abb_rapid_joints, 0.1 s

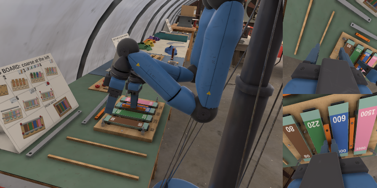R joints -31 -1 109 0 -108 31, 373 -40 64, 0 0 -100, -1 -100 0, 13. L joints 0 -7 134 0 -113 15, 405 216 170, 25 0 -97, 25 -97 7, 66. Torso joints 724. Base. Camera 150 913 530, 18 -91 -38, -97 -23 9
T_ROB_R: MoveAbsJ [-30.9,-1.3,109.4,0.0,-108.2,31.3], vmax, fine, tool0;
T_ROB_R: g_MoveTo 12.7;
T_ROB_L: MoveAbsJ [0.2,-6.8,134.1,0.3,-112.9,15.1], vmax, fine, tool0;
T_ROB_L: g_MoveTo 65.7;
Set_torso [723.6];
Set_base [0.0,0.0,0.0];

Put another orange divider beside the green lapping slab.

T_ROB_R: MoveAbsJ [-30.9,-1.5,108.2,0.1,-106.7,31.3], vmax, fine, tool0;
T_ROB_R: g_MoveTo 0.0;
T_ROB_L: MoveAbsJ [0.3,-6.7,134.1,0.3,-112.8,15.0], vmax, fine, tool0;
